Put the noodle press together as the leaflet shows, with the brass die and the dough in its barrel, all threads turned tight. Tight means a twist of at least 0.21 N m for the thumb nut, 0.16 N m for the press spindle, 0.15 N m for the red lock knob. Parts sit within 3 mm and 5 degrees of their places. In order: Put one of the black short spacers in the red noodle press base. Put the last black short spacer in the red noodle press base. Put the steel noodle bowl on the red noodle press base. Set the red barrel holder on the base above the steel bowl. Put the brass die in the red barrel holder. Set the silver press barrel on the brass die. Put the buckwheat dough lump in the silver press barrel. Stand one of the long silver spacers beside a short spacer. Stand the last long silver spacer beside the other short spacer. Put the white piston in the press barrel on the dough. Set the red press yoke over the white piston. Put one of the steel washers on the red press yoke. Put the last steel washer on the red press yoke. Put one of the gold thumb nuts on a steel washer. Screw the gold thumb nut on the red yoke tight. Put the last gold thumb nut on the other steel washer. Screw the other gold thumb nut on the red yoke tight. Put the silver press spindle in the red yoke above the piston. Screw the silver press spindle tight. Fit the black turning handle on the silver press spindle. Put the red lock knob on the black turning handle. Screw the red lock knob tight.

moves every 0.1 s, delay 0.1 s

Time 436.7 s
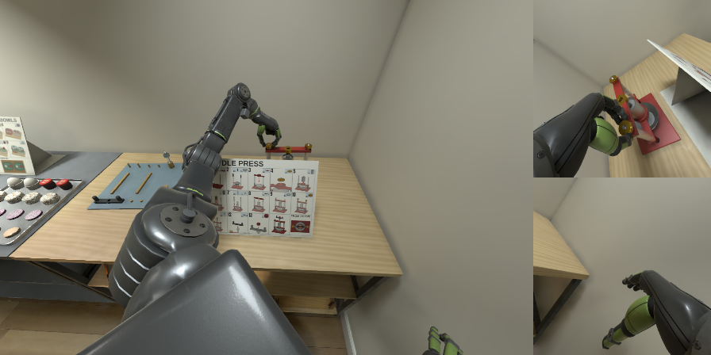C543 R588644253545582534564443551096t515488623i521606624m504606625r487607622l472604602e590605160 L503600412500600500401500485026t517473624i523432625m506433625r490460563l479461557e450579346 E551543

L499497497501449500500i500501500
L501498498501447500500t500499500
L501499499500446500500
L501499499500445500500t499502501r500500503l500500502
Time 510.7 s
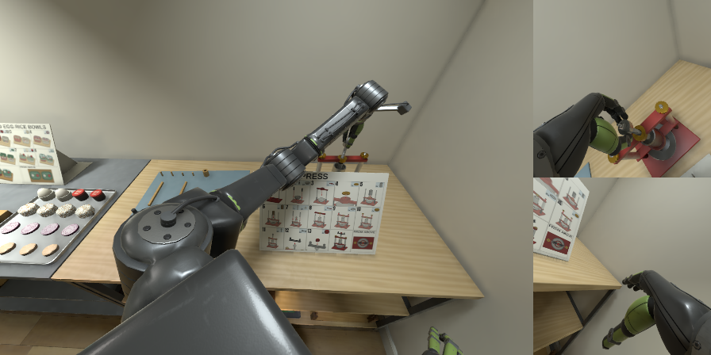C543 R588644253545582535564443551096t515488623i521606624m504606625r487607622l472604602e590606161 L577587395499600500498500400024t514472624i523433625m506433625r490460564l478461559e518570334 E551543

L499498498500521501500t503491498i500502500m500504499r500499499l501499499
L497500499499546500500t502485496i499506498m500508496r500500497l501500497
L497500499500554499500t500485495i499508498m500509496l501500497
L498499499500556499500t499485496m500509497r500500497l501500497
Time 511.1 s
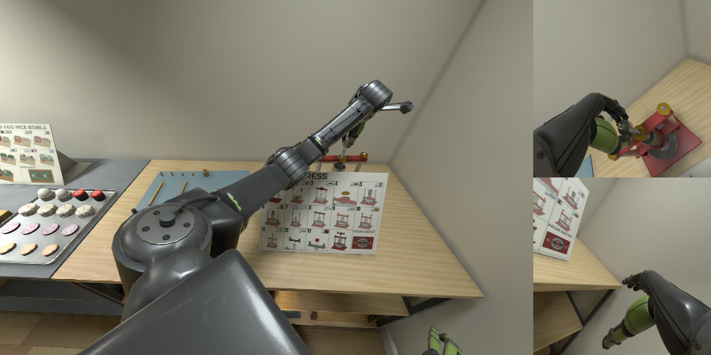C543 R588644253545582535564443551096t515488623i521606624m504606625r487607622l472604602e590606160 L577587394499600501457500410021t517470624i524433625m506433625r490460563l479461557e509576339 E551543

L499499500500556500500t499486496
L499499500500554500500t499493498i499503499m500504498r500500499l500500499
L499499500499552499500t501500500i500499500m500499500r500500502l500500501
L500499499499532499500t500502500i500497500m500497500r500500502
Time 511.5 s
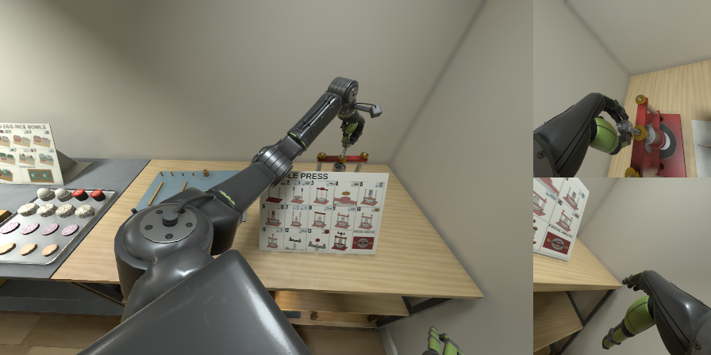C543 R588644253545582535564443551096t515488623i521606624m504606625r487607622l472604602e590606161 L576587395499600502408499460022t517470624i524433625m506433625r490460562l479461555e504571343 E551543

L500498498500492499500
L500499498500461500500
L500499498500449500500i500501500
L501498498500446500500
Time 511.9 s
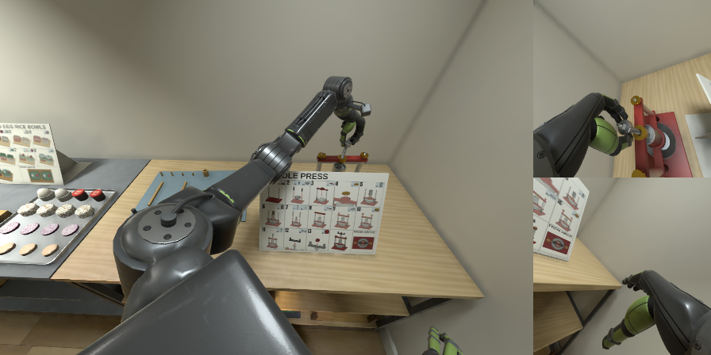C543 R588644253545582535564443551096t515488623i521606624m504606625r487607622l472604602e590606160 L576587394499600501418500442027t517473624i524431625m506430625r490460563l479461556e504576341 E551543

L501499498500445500500t500502500r500500501l500500501
L501498499500445500500t498498500i500499500m500505500r500500503l500500503
L500498499500445501500
L500498499501456501500t499500500m500502500
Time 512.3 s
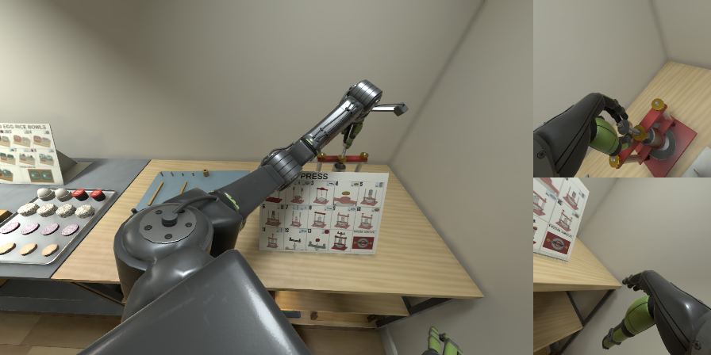C543 R588644253545582535564443551096t515488623i521606624m504606625r487607622l472604602e590606161 L577587395500600500487500401026t515473624i524431625m506432626r490460565l479461558e515572335 E551543

L499498498501495501500t501495499i500503500m500502499r500500499
L498499498500533501500t502488497i499506499m500505497r500500497l500500498
L497499499500551500500t501485495i499508498m500508496l501500497e467520517
L498499500500555499500t500487496m500508497r500500497
